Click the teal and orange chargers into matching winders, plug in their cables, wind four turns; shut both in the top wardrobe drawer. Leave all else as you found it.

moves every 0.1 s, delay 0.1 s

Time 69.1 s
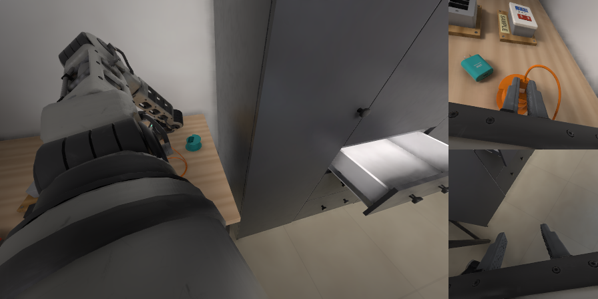C542 R613594235527585545586500448057e584582148 L409610383414550510505489599014e436526337 E557542

L501501500496501512500
L501501500497501512500
L501501500497500512500
L501501500497500510500
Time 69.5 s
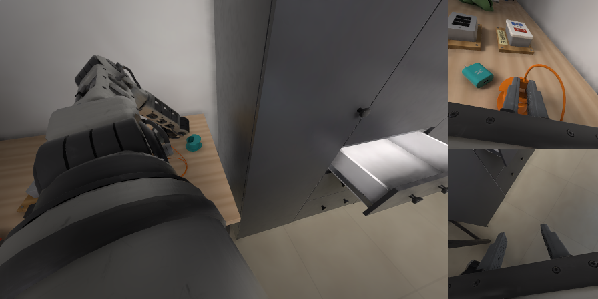C542 R613594235527585545586500448057e584582148 L409611382407535509508495600014e437536338 E557542

L501502500497500508500
L501502500
L500503500
hold
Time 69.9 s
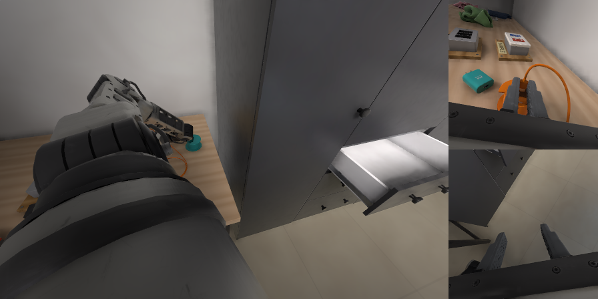C542 R613594235527585545586500448057e584582148 L410611382403523508508500600014e437544338 E557542

hold
L501505500
L501507501500501498500
L501507501
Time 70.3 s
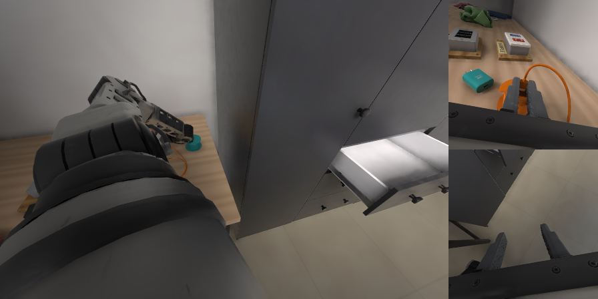C542 R613594235527585545586500448057e584582148 L410611383403523508508500600014e437545338 E557542

L501508501
L501512501500500497500
L501515501499500495500
L501517500499501494500
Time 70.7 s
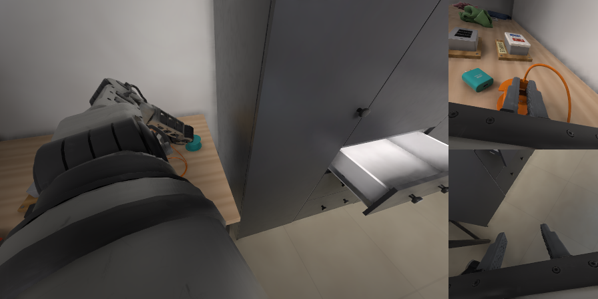C542 R612594235527585546586500448057e584582149 L410612383403522508508499600014e437546339 E557542

L501519500499501494500
L502520500499501494500
L502521501498500493500
L502522501
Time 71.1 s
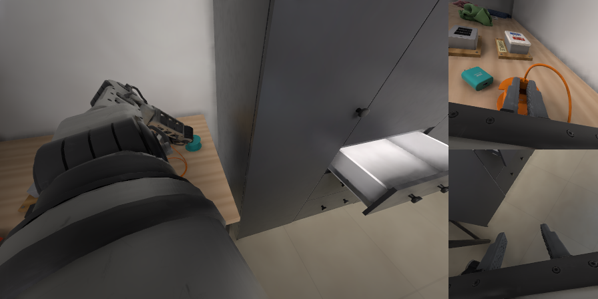C542 R612595235527585546586501448057e583582149 L409613383403523508508499600014e437547339 E557542

hold
hold
L501516500499501494500
L501511500499501496500
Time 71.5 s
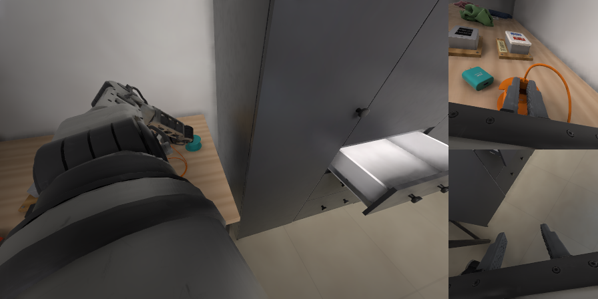C542 R612595235527585546586501448057e583582149 L409613384403523507507499600014e437547339 E557542

L501506500499501497500
L501503501499501498523
L501502500
hold
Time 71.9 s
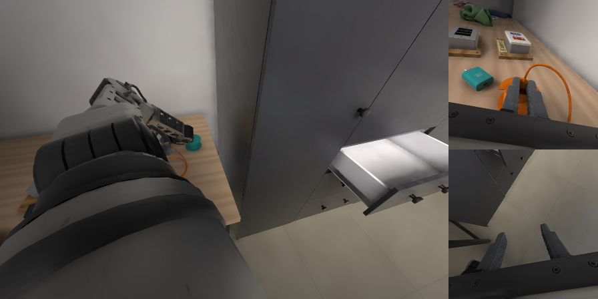C542 R613594235527585545586500448057e584582148 L410613383403523508508500600014e438546338 E557542

hold
hold
hold
hold
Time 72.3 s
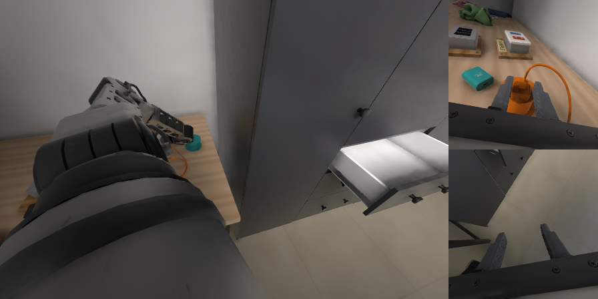C542 R613594235527585545586500448057e584582148 L410613383403524508508500600034e437545338 E557542

L500500501
hold
hold
hold
L510496499
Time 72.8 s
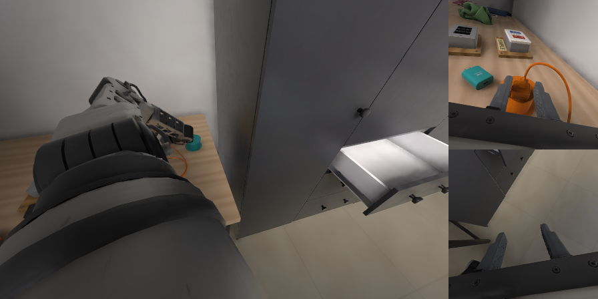C542 R613594235527585545586500448057e584582148 L410613383403525508508500600037e438545338 E557542

L522490498
L531481497
L534473497
L528464497500500499500
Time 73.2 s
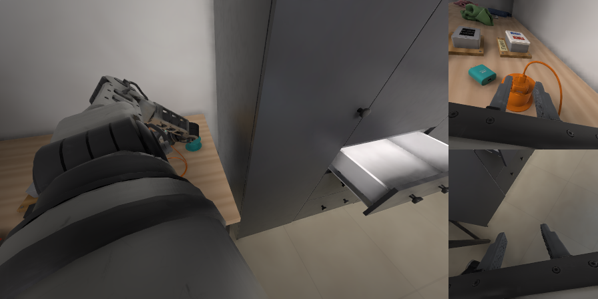C542 R613594235527585545586500448057e584582148 L418609382403525508508500600037e438544338 E557542

L517462498499500496540
L500474500498500488540
L487491501498500479540
L480500501498499473535e490446484
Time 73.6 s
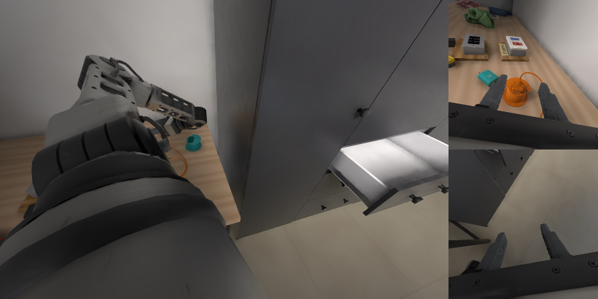C542 R613594235527585545586500448057e584582148 L426595381406533508509500600069e436531338 E557542

L480502502497499471500
L479502502497500470500
L480502502498500470500
L481501502498500470500
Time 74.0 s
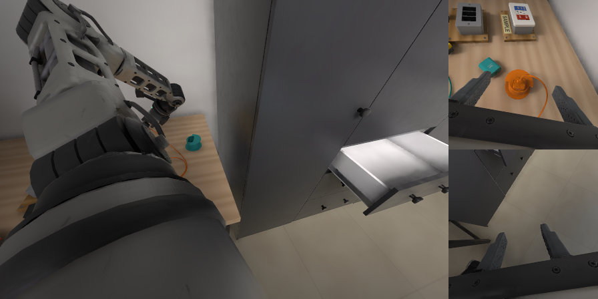C542 R613594235527585545586500448057e584582148 L417595382428569506508500600104e432510330 E557542

L481501502497500470500
L481500502497500470500
L483500502497501471500
L485499502498501475500
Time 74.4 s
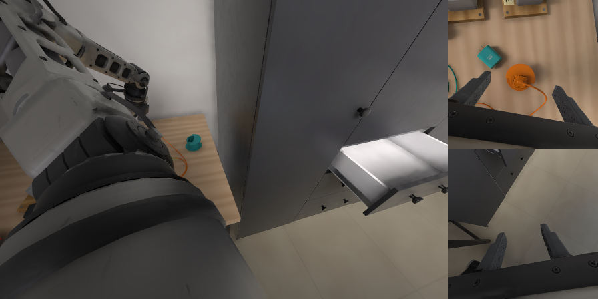C542 R613594235527585545586500448057e584582148 L408595383465593503508500600104e424506319 E557542

L488499502498501479500
L492499501498501485500
L495499500499500490500
L497499500499500495500
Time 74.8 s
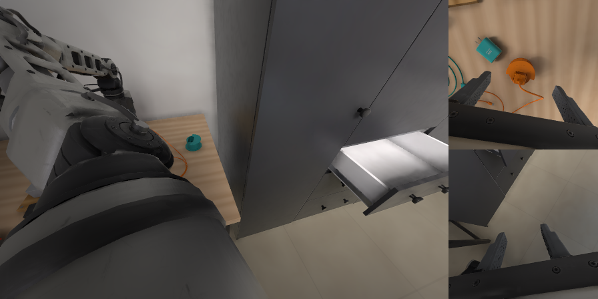C542 R613594235527585545586500448057e584582148 L403595383496600501509500600104e418514317 E557542

hold
hold
hold
L500512500
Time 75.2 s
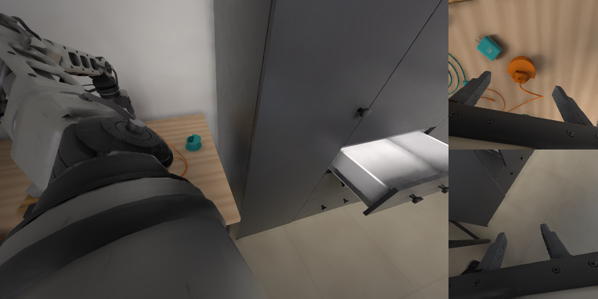C542 R613594235527585545586500448057e584582148 L402594383501600500509500600104e417516317 E557542

L500525500
L502536500e500517506
L505541499
L511537499
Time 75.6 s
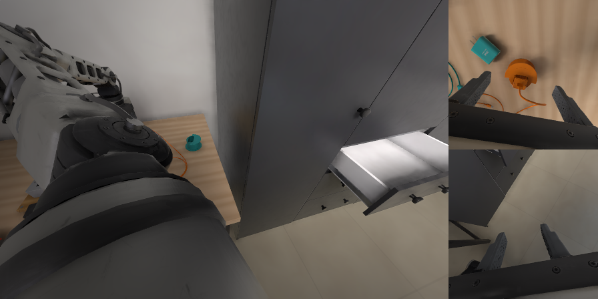C542 R613594235527585545586500448057e584582148 L402601383500600500509500600104e418520319 E557542

L516530498501501500488
L513524498
L506518499500500500500
L502510500
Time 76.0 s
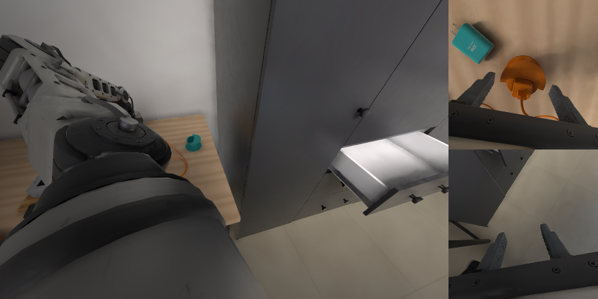C542 R613594235527585545586500448057e584582148 L407618383500600501510499600092e419525322 E557542

L501503501
L500500500
L500500500500500500460
L500500500500500501460
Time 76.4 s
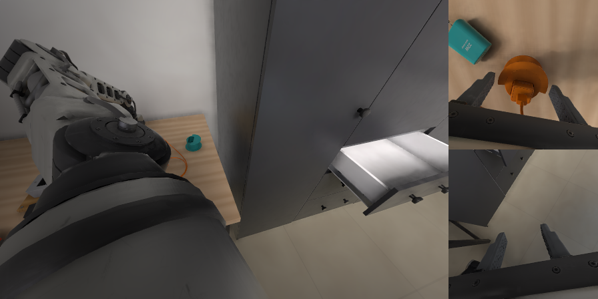C542 R613594235527585545586500448057e584582148 L408620383501600500509500600092e420526323 E557542

L500500500500500501460
L500500500500500500490
L500500500500500500490
L500500500500500500490
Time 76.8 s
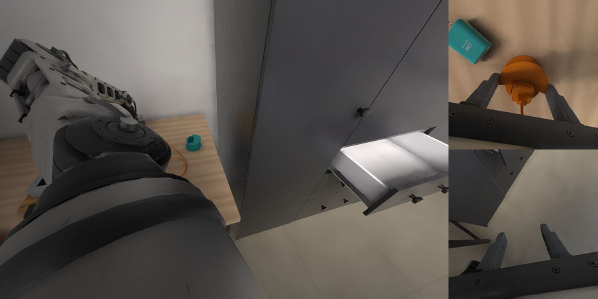C542 R613594235527585545586500448057e584582148 L408620383500600500509500600078e420526323 E557542

hold
hold
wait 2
L500488500
L500474499
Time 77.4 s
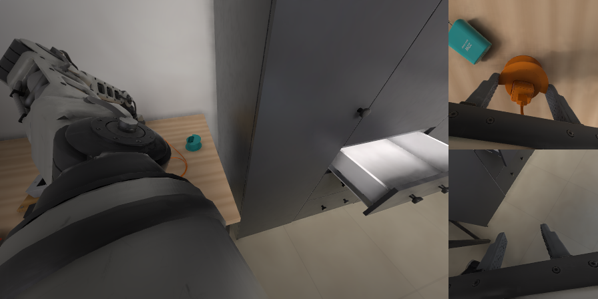C542 R613594235527585545586500448057e584582148 L408620383500600500509500600078e420526323 E557542

L504462496502502500500
L512456494504506500500e488473475
L521461490507510501500e488471470
L528471486509513501500e490472468
